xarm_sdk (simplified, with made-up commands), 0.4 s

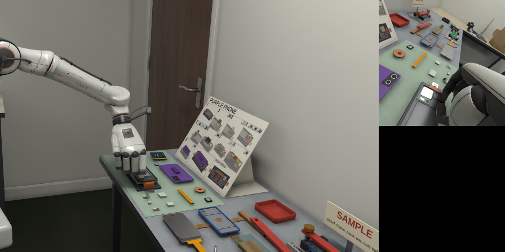R 592 -164 812, 11 -3 -99, -27 -96 0, 0, tips 24 52 154, 26 81 157, 9 63 91, -15 60 81, -31 59 74. Base. Camera -102 -1286 1395, 61 75 -28, 79 -61 8
arm.set_servo_cartesian([592.4, -164.2, 811.7, -180.0, -6.6, -15.7])
arm.set_gripper_position(0)
arm.move_thumb(24.1, 52.3, 154.3)
arm.move_index(26.2, 80.7, 156.9)
arm.move_middle(9.4, 63.4, 91.4)
arm.move_ring(-14.6, 59.7, 81.4)
arm.move_little(-30.9, 58.7, 74.0)
base.move(0.0, 0.0, 0.0)

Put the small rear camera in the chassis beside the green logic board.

arm.set_servo_cartesian([591.2, -162.9, 807.6, -179.9, -6.3, -15.5])
arm.move_thumb(24.5, 55.3, 152.8)
arm.move_index(26.3, 77.5, 155.1)
arm.move_middle(9.4, 63.5, 91.4)
arm.move_ring(-14.8, 59.4, 81.6)
arm.move_little(-30.3, 58.6, 73.9)
base.move(-0.1, 0.1, 0.0)
